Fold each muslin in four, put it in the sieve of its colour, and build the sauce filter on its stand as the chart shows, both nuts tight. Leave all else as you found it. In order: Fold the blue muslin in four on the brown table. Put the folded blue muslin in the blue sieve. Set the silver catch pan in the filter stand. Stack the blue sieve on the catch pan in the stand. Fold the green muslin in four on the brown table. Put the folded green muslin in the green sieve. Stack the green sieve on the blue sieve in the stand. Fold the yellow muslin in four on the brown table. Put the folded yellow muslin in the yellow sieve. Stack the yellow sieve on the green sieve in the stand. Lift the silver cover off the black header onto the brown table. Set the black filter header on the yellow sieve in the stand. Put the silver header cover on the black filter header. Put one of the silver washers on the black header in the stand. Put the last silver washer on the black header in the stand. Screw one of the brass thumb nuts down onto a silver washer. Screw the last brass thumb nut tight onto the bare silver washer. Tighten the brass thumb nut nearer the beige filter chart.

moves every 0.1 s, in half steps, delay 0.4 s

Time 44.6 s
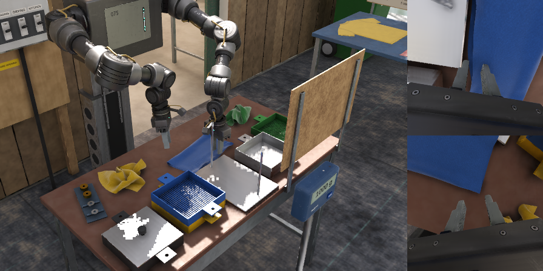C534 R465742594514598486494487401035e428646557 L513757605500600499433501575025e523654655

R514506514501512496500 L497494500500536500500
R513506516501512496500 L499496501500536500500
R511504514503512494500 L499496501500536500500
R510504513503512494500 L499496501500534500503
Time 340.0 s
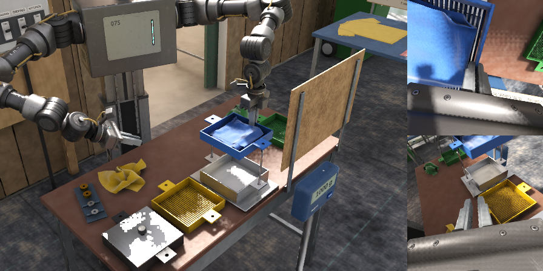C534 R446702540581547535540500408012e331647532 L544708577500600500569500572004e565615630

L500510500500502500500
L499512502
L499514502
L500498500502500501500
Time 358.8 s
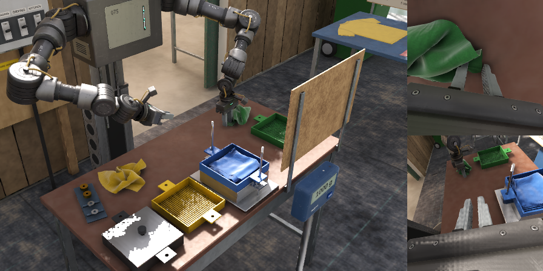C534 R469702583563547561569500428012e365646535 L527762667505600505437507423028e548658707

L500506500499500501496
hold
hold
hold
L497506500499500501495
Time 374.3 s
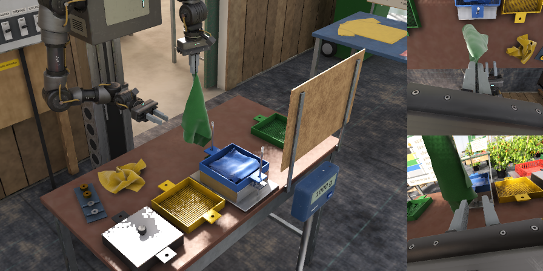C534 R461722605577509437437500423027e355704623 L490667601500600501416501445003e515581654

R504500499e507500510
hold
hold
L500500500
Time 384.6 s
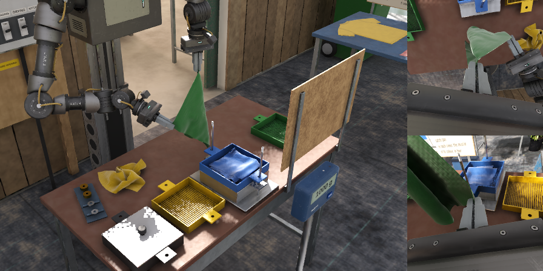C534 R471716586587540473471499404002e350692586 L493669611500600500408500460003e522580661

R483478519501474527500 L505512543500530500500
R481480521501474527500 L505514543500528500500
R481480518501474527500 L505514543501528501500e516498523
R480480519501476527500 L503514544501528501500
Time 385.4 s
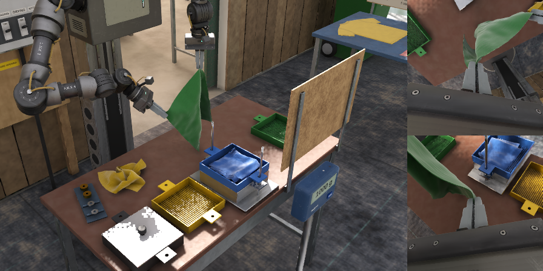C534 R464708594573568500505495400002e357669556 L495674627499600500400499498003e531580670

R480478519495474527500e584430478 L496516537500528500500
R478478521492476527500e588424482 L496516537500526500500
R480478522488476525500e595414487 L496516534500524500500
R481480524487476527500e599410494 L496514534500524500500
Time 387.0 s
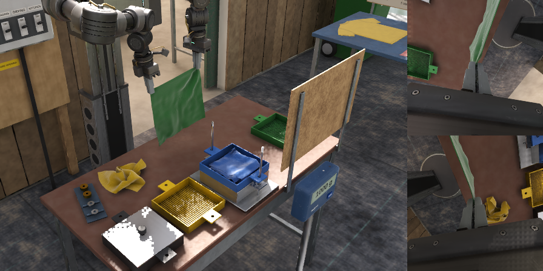C534 R448692610509599504565497424002e422606551 L492687655500600500423500563003e539588679

hold
hold
hold
hold
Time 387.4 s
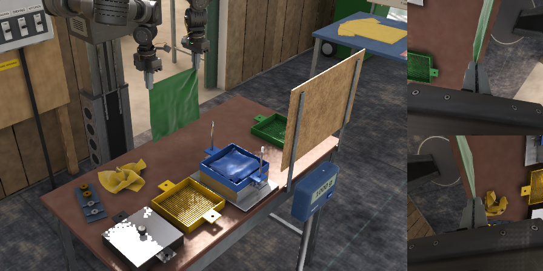C534 R447689612500600499572499430002e430596559 L491689658499600500428500569003e540590680

R499500501
hold
hold
R499500499
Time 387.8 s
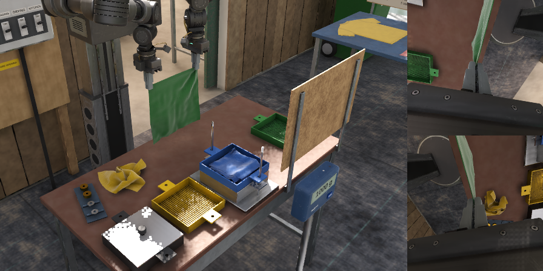C534 R447689612500600499572499430002e431596560 L491689658500600500428500569003e540590679

hold
hold
hold
hold
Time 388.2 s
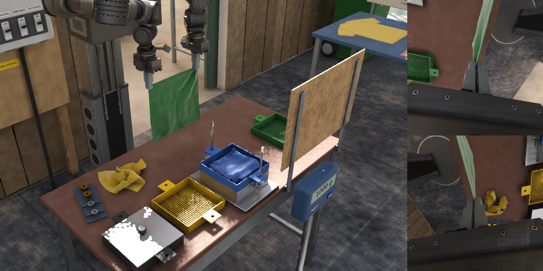C534 R447689612500600499572499430002e431596560 L491689658500600500428500569003e540590680

R491502508504500504500e500498500 L494504508506500503500
R483504519508500509500e501498501 L484510518510500507500
R472508532514500514500e499508496 L472520529515500513500
R465512542519500517500e496520493 L467526537518500519500
R464514540521500519500e493532490 L467528537518500519500
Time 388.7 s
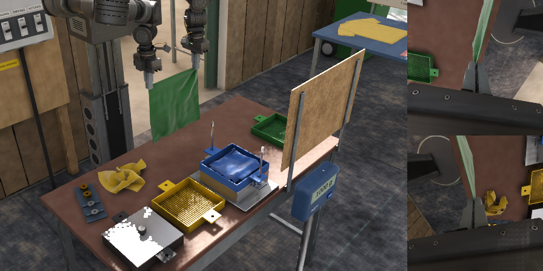C534 R447689612500600500572500430002e431596560 L491689658499600500428500570003e540590680

R467516537519500517500 L468528533517500517500
R470518532515500516500 L471528530517500515500
R471520530514500514500 L472528529514500512500
R475524526511500512500 L475528526513500510500
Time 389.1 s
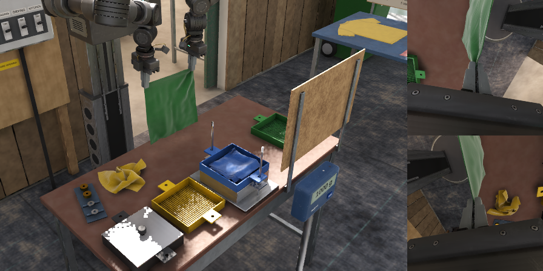C534 R442691619491599509571513431002e431597560 L485693664490599510429486569003e541595680

R477526525511500512500 L477530525511500512500
R481526521511500512500 L483528519511500512500
R487528515510502510500 L488530517510500510500
R493532507 L494532508
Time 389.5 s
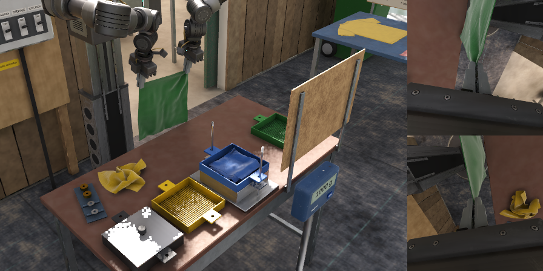C534 R436694625480596519569528433002e431604558 L480699670481596520431473567003e542603680

R496534501500500500500 L496536504500500500500
R499534499497498497500 L500534500496500496500
R499532499496500496500 L500532500496500496500
R507528493493500493500 L507526493493500493500
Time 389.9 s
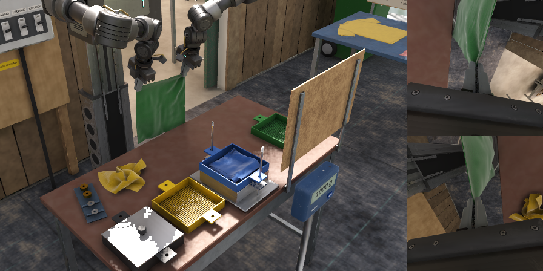C534 R433700629474593526566537435002e430612558 L476705673474593526434463565003e542610680

R516522485490500490500 L514522486490500490500
R526516475489500488500 L526518478488500487500
R532516467488500487500 L530516471488500487500e496496493
R533516465489500488500 L532516470489500488500e497494494
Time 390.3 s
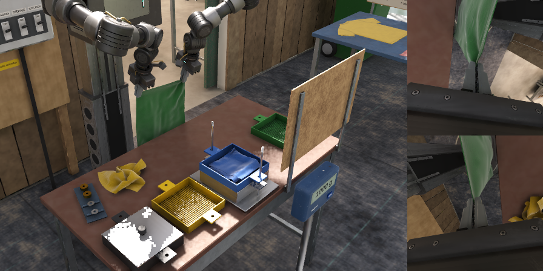C534 R432706629476594524567534434002e431618559 L476711673475594524433466566003e542617680

R532518467490500490500 L530516471492500489500
R530520468492500491500 L529520472493500490500
R529522470492500491500e501500501 L527522474492500491500
R528524471492500491500 L527524474493500493500
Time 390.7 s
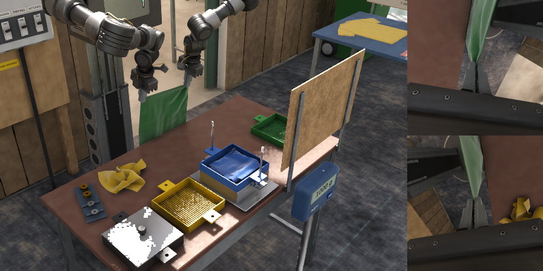C534 R438710624483597517570524432002e431618559 L481715669483597516430476568003e541618679

R530524471490500493500 L529524475493500493500
R529526472492500494500 L527524477493500493500
R529526472493500493500 L526524475493500493500
R526528472493500493500 L526524475493500493500
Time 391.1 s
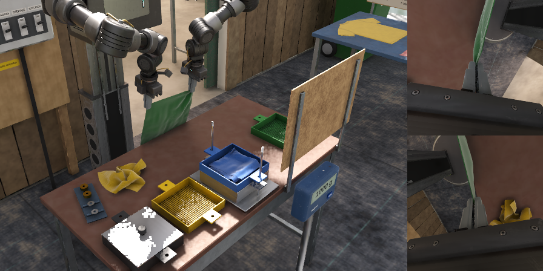C534 R444714617489599511571516431002e431619559 L487719663489599511429484569003e541619679

R526528472494500494500 L525524476494500494500
R526528472494500494500 L525526476494500494500
R527528474494500494500 L525526479494500494500
R527530474494500494500 L523526478494500494500
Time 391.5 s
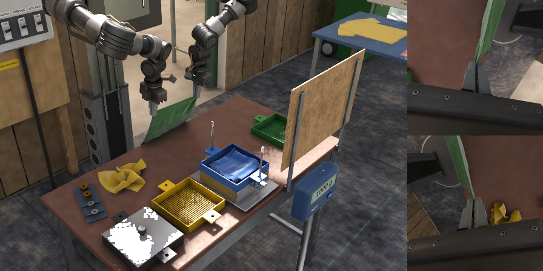C534 R450719612494600507571509431002e431621560 L492724658493600507429490569003e541621679

R526530475494500494500 L523524478494500494500
R523528475 L522524479496500496500
R522524476496500496500 L522522479496500496500e496508496
R522522476 L520520481
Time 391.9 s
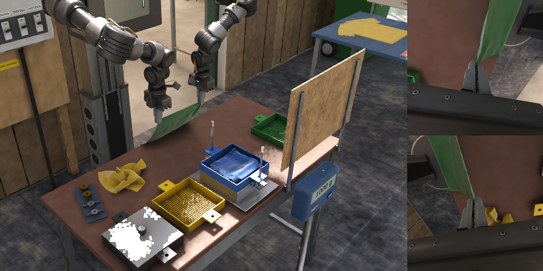C534 R455725607497600503572504430002e431624560 L497729653497600503428496570003e541624680

R522522479 L520518481
R520522481 L519516482
R520520481e506502506 L517514483
R517516481e504502504 L517512486
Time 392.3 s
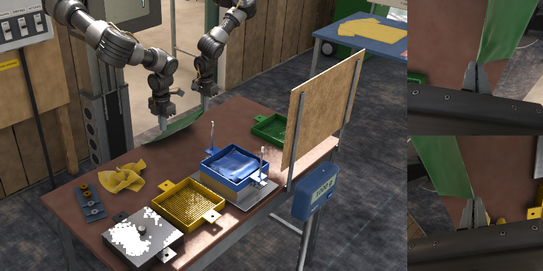C534 R460731602500600500572500430002e430627560 L501734649500600500428499570003e540627679

R516512482 L516512488
R513510488 L513510488
R513508488 L512508489
R509506489 L510506490
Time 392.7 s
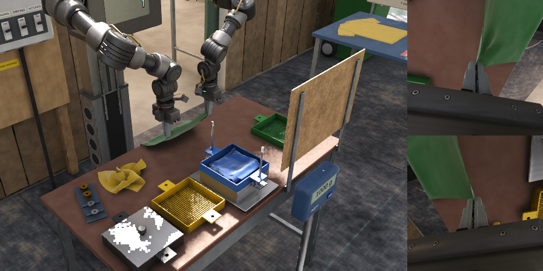C534 R464735598500600500572500430002e431630561 L505737646500600500428500570003e539629679

R506504492 L507504493
hold
hold
hold
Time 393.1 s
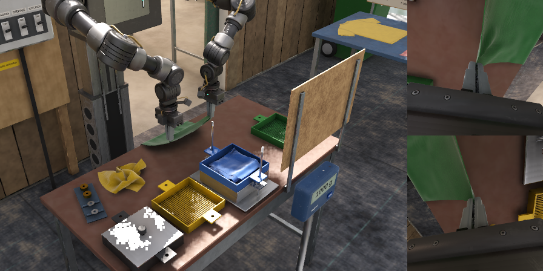C534 R467737595500600500572500430002e431630561 L507739643500600500428500570003e539630678

hold
R500500500
hold
hold
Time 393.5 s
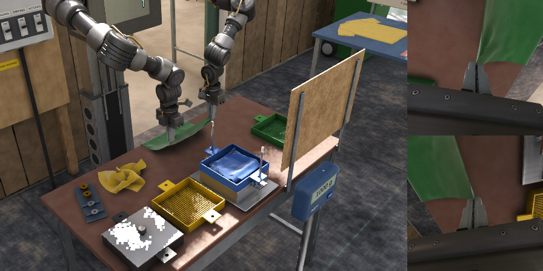C534 R467737595500600500572500430002e431631562 L508739642500600500428500570003e539630678

hold
hold
hold
hold
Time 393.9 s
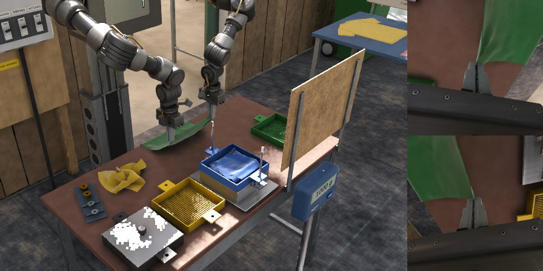C534 R467737595500600500572500430002e431631562 L508739643500600500428500570003e539630678

hold
hold
hold
R501500499 L501500499
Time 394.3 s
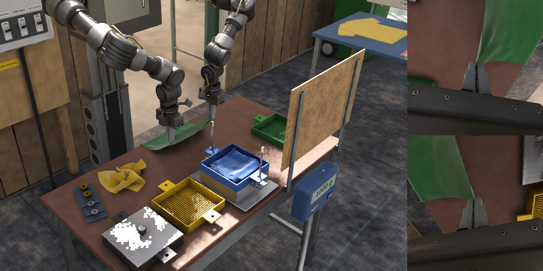C534 R467737595500600500572500430002e431631562 L508739643500600500428500570003e539630678

R503500497 L503500497
R504500496 L504500496
R506500494 L504500496
R506500494 L504500496
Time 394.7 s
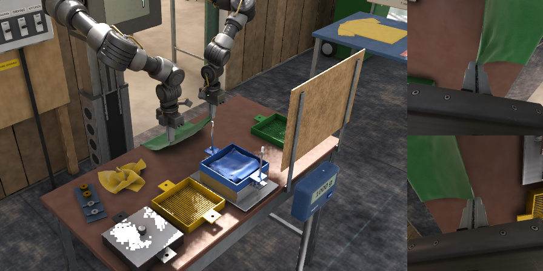C534 R467737595500600500572500430002e431631562 L508739643500600500428500570003e539630678

R504500496499500501500 L504502496
hold
hold
hold
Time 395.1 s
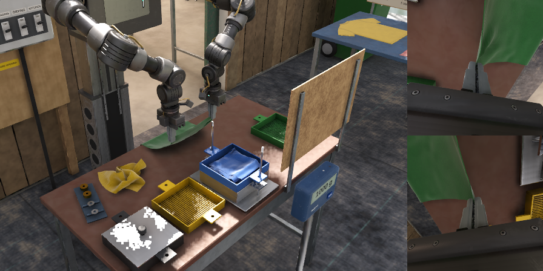C534 R468737594500600500572500430002e431631562 L509739642500600500428500570003e539630678

hold
R502506496 L503504497
R506512492 L506508494
R507516490 L507512493
R506514492 L507514493
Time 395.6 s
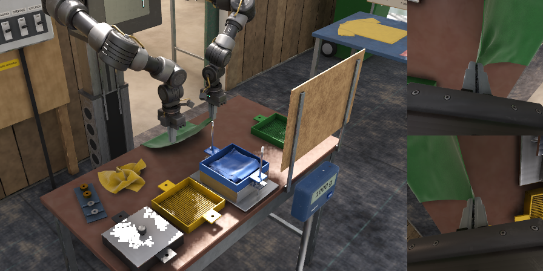C534 R469738594500600500572500430002e432631562 L509740641500600500428500570003e538630678

R506514492 L506514494
R507514493 L507512493
R507514493 L507510493
R507514493 L507512493
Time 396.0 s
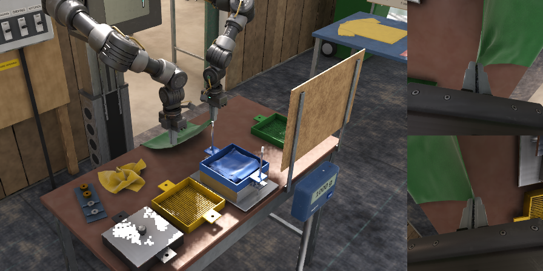C534 R470740592499600500572500430002e432632563 L510741640500600500428500570003e538631677

R507514493 L506514494
R506514494 L506514494
R504514493 L506512494
R504516493 L506512494
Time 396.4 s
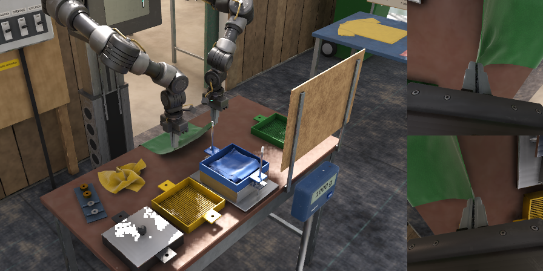C534 R471743591500600500572500430002e432634564 L511744639500600500428500570003e537633677

R506516494 L507512493e496516501
R506514494 L506512494e496520504
R504508496 L506508497e498516507
hold
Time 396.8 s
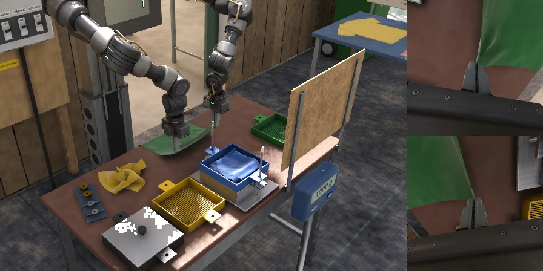C534 R472745589499600500572500430002e433636565 L513747638500600500428500570003e536635676

hold
hold
hold
hold
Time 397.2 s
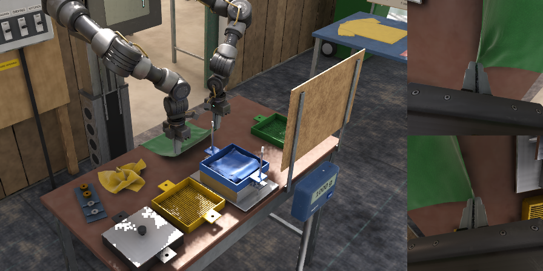C534 R474748589500600500572500430002e433638566 L514749637500600500428500570003e535638677

hold
Re500498497 L500498500e501500499
Re500498494 Le504502499
Re497504491 Le507506502
R499498499e496506487 Le508508503
Re497506486 Le508510503
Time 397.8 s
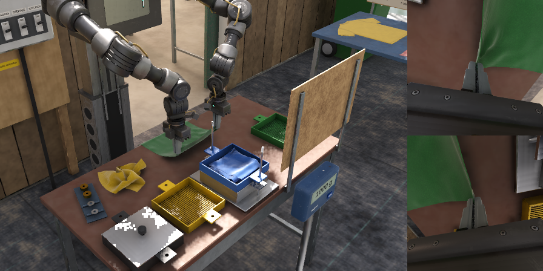C534 R473748589500600500572500430002e433638566 L514749637500600500428500570003e536638677

Re497508486 Le510510502
R500498500500500500500e497510486 Le511510503
Re496510487 Le510512504
Re497510489 Le508512503
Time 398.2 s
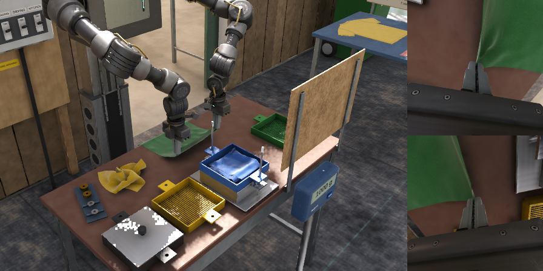C534 R473748588500600500572500430002e433639565 L514748636500600500428500570003e537639677

Re499510490 Le508512503
R499502501e497512491 Le507514502
Re497510491 Le506512503
R500500500e497510494 Le504510502
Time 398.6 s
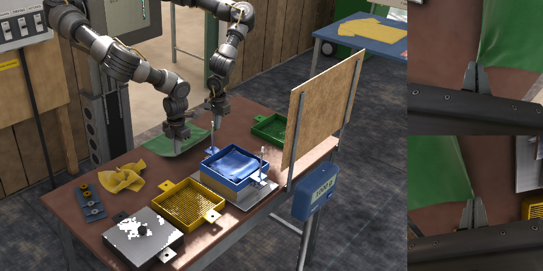C534 R474748588500600500572500430002e432641562 L514748636500600500428500570003e539641678

Re497508494 Le504508502
R500500500
L499502501
hold
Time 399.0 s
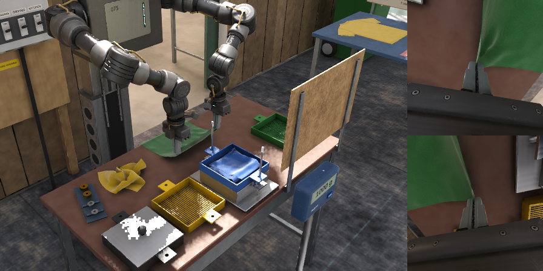C534 R473748589500600500572500430002e432643561 L514748636500600500428500570003e540644679

hold
hold
R501502499 L504502499
L506502497
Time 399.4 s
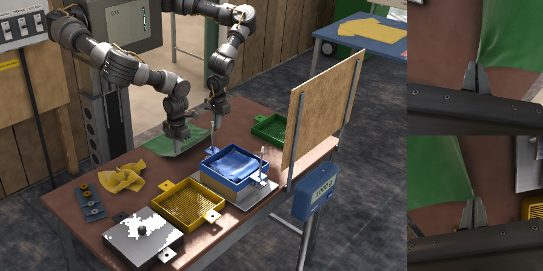C534 R474748589500600500572500430002e432644560 L514748636500600500428500570003e541645679

R503500497 L506500494
L504500496
R503500497 L506500494500502497500
L506502494
R503500497 L506500494
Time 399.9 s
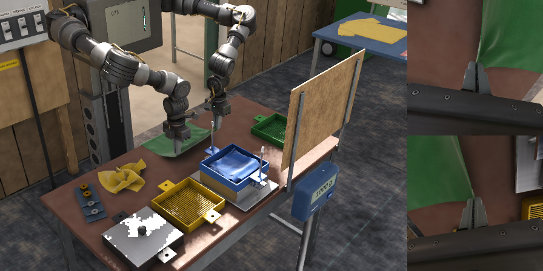C534 R474748588500600500572500430002e432644560 L514749636500600500428500570003e541645679

L507500496
R501500499
hold
hold
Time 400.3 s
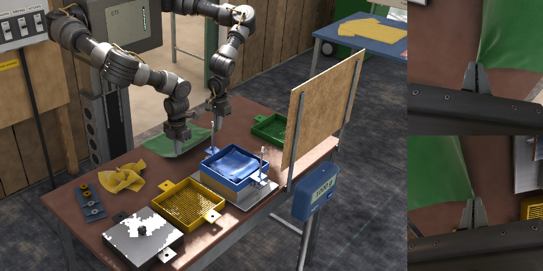C534 R474748588500600500572500430002e432644560 L515749635501600500429500570003e540645678

hold
hold
R496494504 L496494504
R490484510 L490486510
R481474515499500499500 L484476515
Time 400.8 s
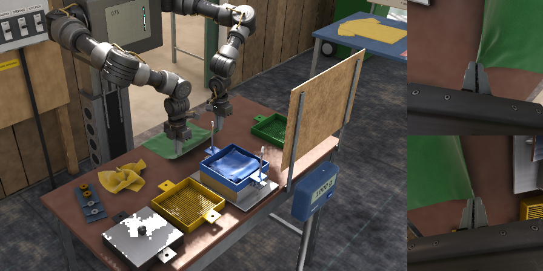C534 R475748588500600500572500430002e432644560 L516749634501600500429500570003e540645678

R474470522 L478470521499498501500
R470470526 L474470525
R468472528 L471474528
R465474530500500500500 L470478526
R464476532499500499500 L467482529499500499500
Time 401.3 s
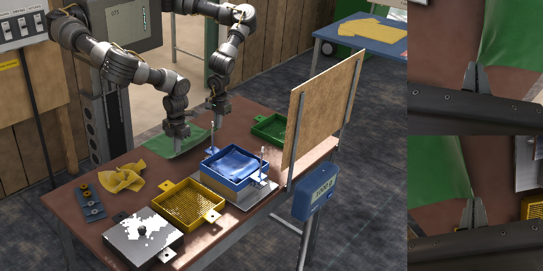C534 R473745589500600500572500430002e431643559 L514746636501600500429501570003e541643679

R461480532497500497500 L465484530
R461482535 L464486532497500497500
R460488536497500497500e506492503 L464490532497500497500
R461494535e510494507 L464496532
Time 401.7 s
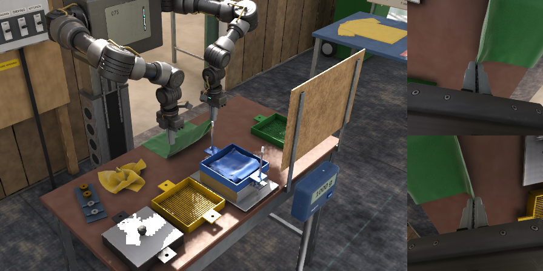C534 R467740595501600499572499430002e430639558 L509741641500600499428501570003e543640681

R460504533497500497500 L465502530499500499500
R462508533 L465508530499500496500
R461514535499500499500 L465516530e486518477
R464516532497500500500 L467518529497500497500e486520480
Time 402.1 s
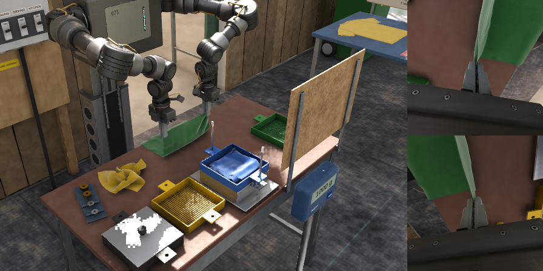C534 R459736602503600498571496430002e430638557 L502738647502600497428503569003e543640682

R465518528496500498500 L470518526e488520484
R470520526497500497500 L473518526497500497500
R473522526496500496500 L474520522497500497500
R473522523496500496500 L477520519496500496500
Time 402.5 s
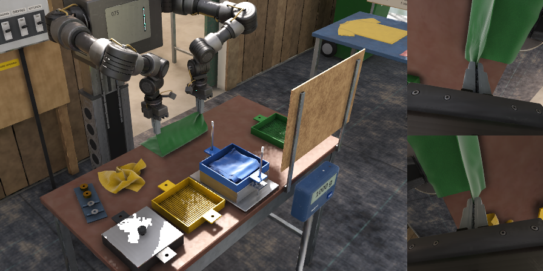C534 R452737608505600497571494430002e432640560 L495740653504600496428506569003e541642679

R475524521496500496500 L478522518496500496500
R478526521496500496500 L481524518494502494500
R480528519494500494500 L481526518496500493500
R481528518494500494500 L484526515494500494500
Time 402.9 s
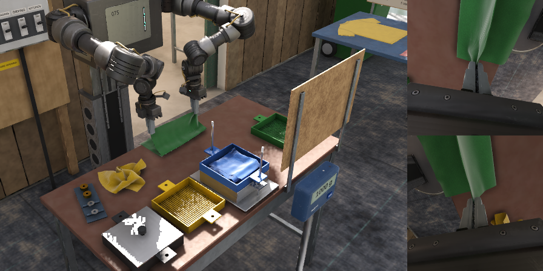C534 R445741614506600495571492430002e436645564 L490743658505600494428508569003e538647675

R481528515494500494500e523526536 L486526514496500496500
R484526512493500496500e529518544 L487524512496500496500
R486524514494500497500e531508547 L487522512496500493500
R487524512496500496500e526510544 L488522511494500494500
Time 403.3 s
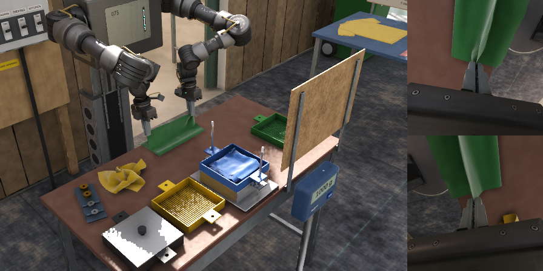C534 R441746618510599492571487431002e440651569 L485748661509599491429513569002e535653671

R488524511496500496500e519520537 L488522511496500496500e475524480
R488524511496500496500 L491522508496500496500e474516478
R490524510496500496500 L493522510496500496500e468512472
R489524508494500494500 L491520508496500496500e469514474
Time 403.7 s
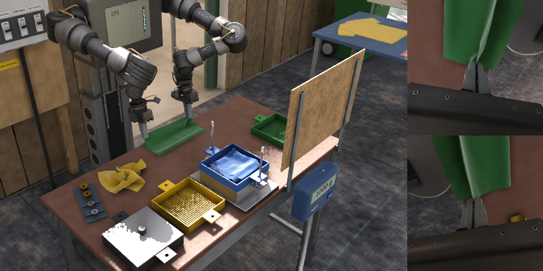C534 R438752621513598488570482431002e445655577 L483753664512599488429517569002e530660667

R491520505 L493516507496500496500e475518480
R494514506497500497500 L497512503e483512488
hold
L500504500
